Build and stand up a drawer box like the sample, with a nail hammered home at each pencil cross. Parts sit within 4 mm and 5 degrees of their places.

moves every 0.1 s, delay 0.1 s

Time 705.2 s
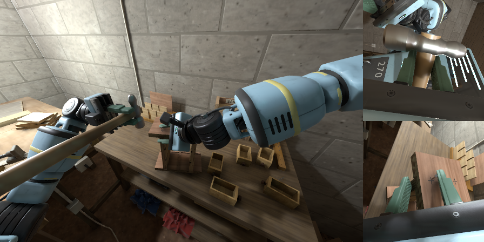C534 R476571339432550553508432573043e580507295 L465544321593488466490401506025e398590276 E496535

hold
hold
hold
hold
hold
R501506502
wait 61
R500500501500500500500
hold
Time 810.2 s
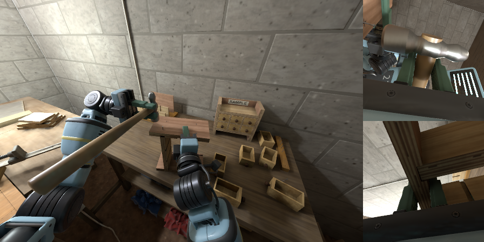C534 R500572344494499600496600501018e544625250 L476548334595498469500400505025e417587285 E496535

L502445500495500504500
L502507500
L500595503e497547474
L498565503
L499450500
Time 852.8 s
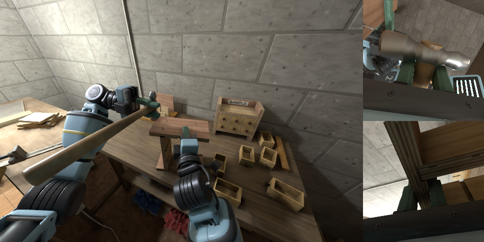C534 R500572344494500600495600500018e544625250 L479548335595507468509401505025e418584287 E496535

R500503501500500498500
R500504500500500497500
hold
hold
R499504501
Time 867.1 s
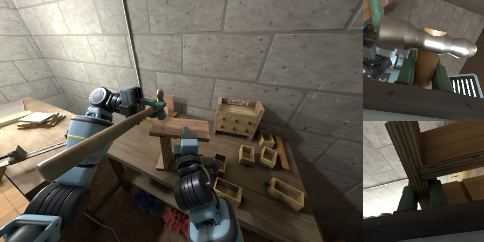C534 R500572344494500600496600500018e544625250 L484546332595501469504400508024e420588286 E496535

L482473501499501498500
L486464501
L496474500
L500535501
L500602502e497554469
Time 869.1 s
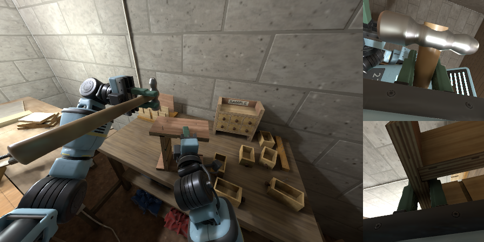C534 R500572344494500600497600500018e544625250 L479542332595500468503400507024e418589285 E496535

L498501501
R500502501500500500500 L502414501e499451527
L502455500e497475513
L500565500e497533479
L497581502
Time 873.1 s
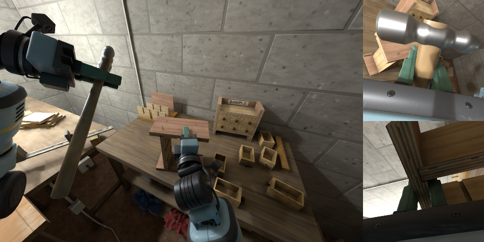C534 R500572344494500600496600500018e544625250 L456523329576546547565458437024e390568282 E496535

L488490499515493508500
L487490499515493508500
L487489499515493508500
L489490499514494507500
L491491499512495506500
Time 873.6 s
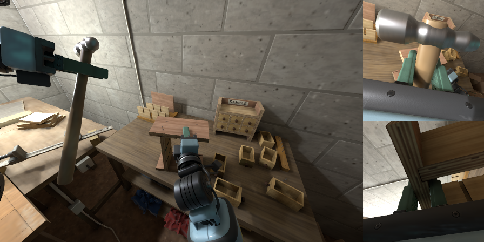C534 R500572344494500600496600500018e544625250 L450518328561540568577487438024e384565278 E496535

L493493499509496505500
L494495499507497504500
L497497500
hold
hold
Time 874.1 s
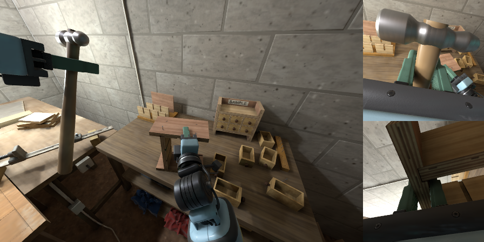C534 R500572344494500600496600500018e544625250 L447515328555534576581500442024e382564277 E496535

hold
L500499500500499500508
hold
hold
hold
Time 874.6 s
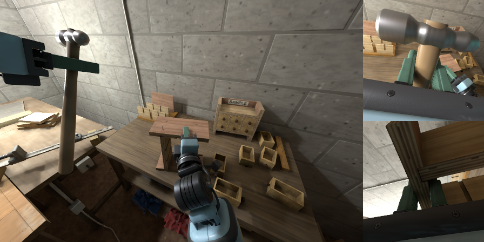C534 R500572344494500600496600500018e544625250 L447515328554534577582500442024e382564277 E496535

hold
hold
hold
L500500500500500500510
L500500500500500500505
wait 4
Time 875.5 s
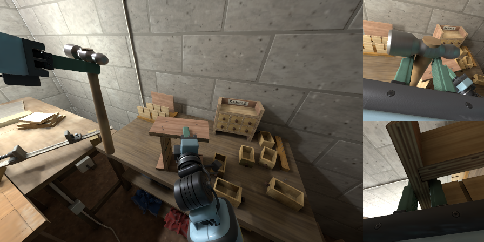C534 R500572344494500600496600500018e544625250 L447515328554534577582500442029e382564277 E496535

L500498501503500498500
L500497501508500495500
L500496501512500492500
L499495501513500491500
L500495501513500491500
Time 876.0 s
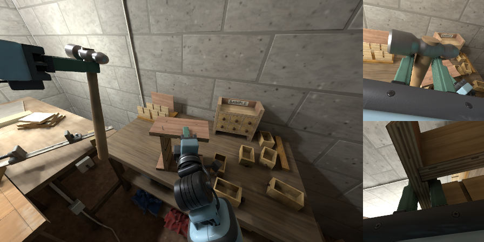C534 R500572344494500600497600500018e544625250 L447514328557520580582500442029e382573274 E496535

L500496501513500491500
L500497500510500493500
hold
L500498500501500499500
hold
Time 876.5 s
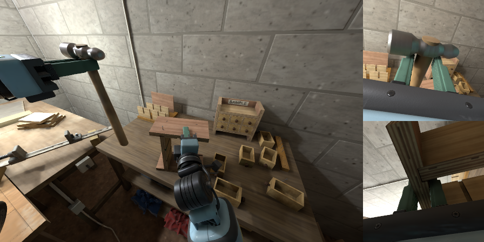C534 R500572344494500600496600500018e544625250 L447513328558501582582500442029e384581271 E496535

hold
L500500501500500500471
hold
hold
hold
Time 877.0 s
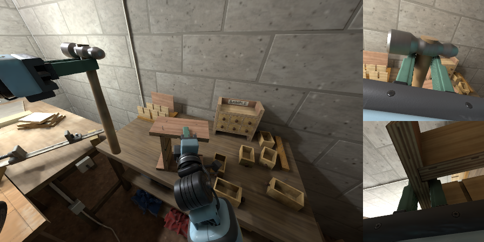C534 R500572344494500600497600500018e544625250 L447513328558501582582500442025e384581271 E496535

hold
hold
L500498500506500496500
L500496500511500492500e506523490
L499495500513500490500e502524486
L499495499513500491500e498518485
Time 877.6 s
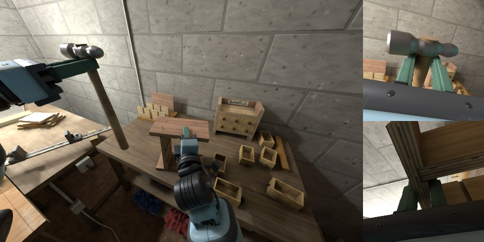C534 R500572344494500600497600500018e544625250 L447511328557484581582500442025e385589267 E496534

L500497500508500495500e498511490
L500498500
hold
hold
L500499500501500500510
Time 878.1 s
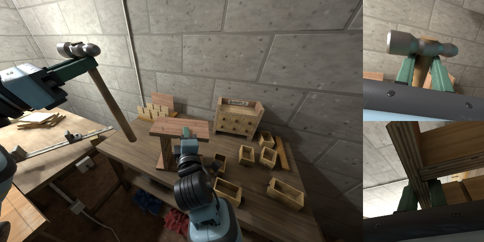C534 R500572344494500600497600500018e544625250 L447511328556477579582500442026e385591265 E496535

L500499500501500500503
hold
hold
L501500501499500500500
L501501501494500504500e487483501
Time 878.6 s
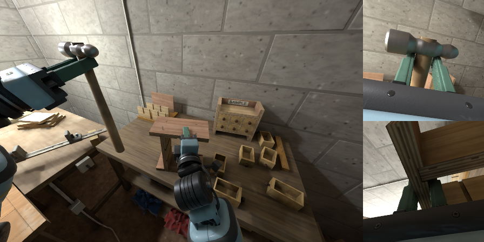C534 R500572344494500600497600500018e544625250 L447511328556477579582500442028e385591265 E496535

L501502501490500508500e475467500
L500503500488500509500
L500504500488500509500
L500501501492500506500
hold
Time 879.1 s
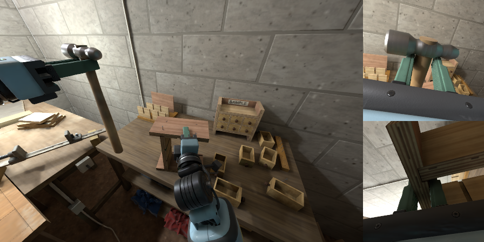C534 R500572344494500600497600500018e544625250 L447513328558500582582500442028e376576266 E496535

hold
L500500500
hold
L500499500501500500472
hold
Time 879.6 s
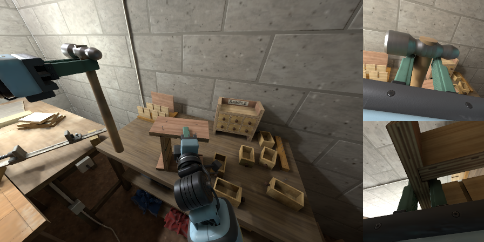C534 R500572344494500600497600500018e544625250 L447513328558501582582501442025e376576266 E496535

hold
hold
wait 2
R500500501499500502500 L502502501497502498500
R500498501500500505500 L505504502493504497500
R499498500 L508505503491507496500
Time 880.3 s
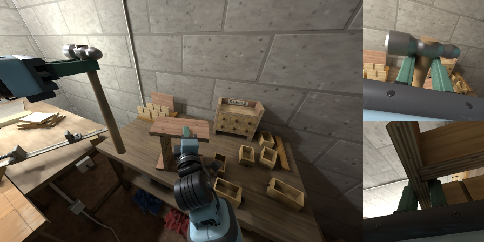C534 R500572344494499600494600500018e544625250 L448514328560503580580495440025e376576266 E496535

R499499500500500503500 L510505503489508495500
L511507503487509494500
L511507503486510494500
L510508503486510494500
L511507503486509494500
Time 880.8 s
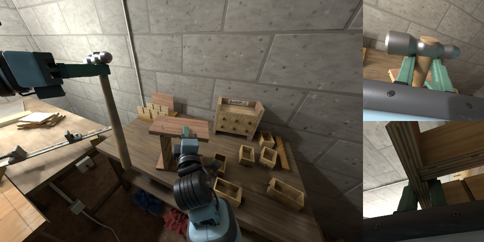C534 R500572344494499600493600500018e543625249 L453518330574514566567471431025e380575270 E496535

L511507503486509494500
L511507503486510494500
L510507503486510494500
L510507502486509494500
L511506502485509494500
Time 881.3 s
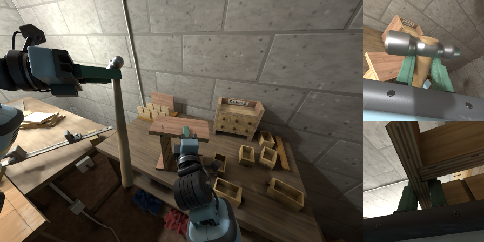C534 R500572344494499600493600500018e543625249 L459522332586520547550446432025e385575275 E496535

L511506502485510494500
L510506503486510494500
L510506502486510494500
L510506502486509494500
L510505502485509494500
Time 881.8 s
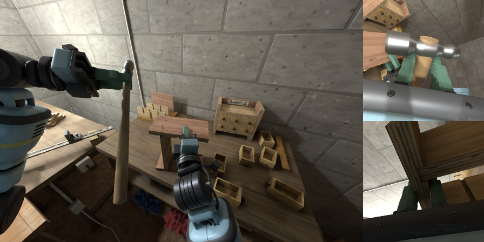C534 R500572344494499600493600500018e543625249 L465526333595520524531424443025e392576279 E496535

L510505502485510493500
L510505503486510493500
L510506503486509494500
L510505502485509494500
L509504502485509494500
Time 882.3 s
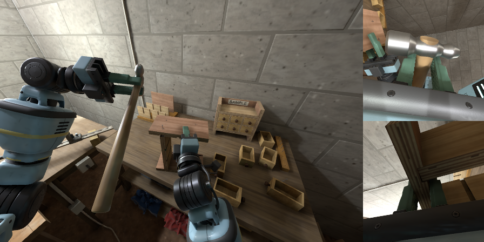C534 R500572344494499600493600500018e543625249 L471529334599512502512408463025e400578283 E496535

L509504503485510494500
L509504503486510494500
L509504503486509494500
L509504503485509494500
L509504502485510494500
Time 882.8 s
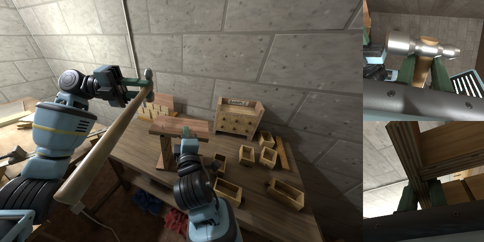C534 R500572344494499600493600500018e543625249 L475532336598498483496401489025e409580286 E496535

L509504503486510493500
L508505503486509494500
L506513503489506495500
L504522502492504497500
L502523501
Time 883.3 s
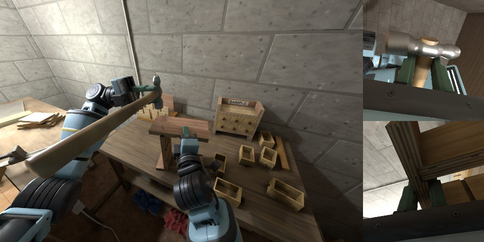C534 R500572344494499600493600500018e543625249 L479540338594483471487402513025e416584287 E496535

L500519500499501499500
L500511499
hold
hold
L500499500
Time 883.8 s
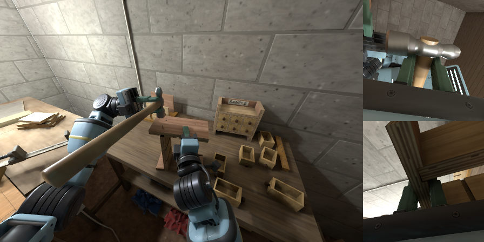C534 R500572344494499600493600500018e543625249 L479544338594483470486402513025e417587286 E496535

hold
R500500499
R500500498
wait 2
R500500499499500500500
R499501499499500499500
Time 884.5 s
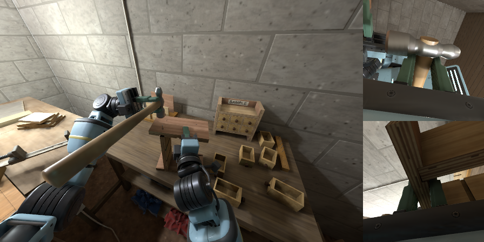C534 R500572344494499600493600501018e544625249 L479544338594483470486402513025e417586286 E496535

R499501499499500499500
R500501499499500499500
hold
hold
R500502500499500499500
R500503500499500498500
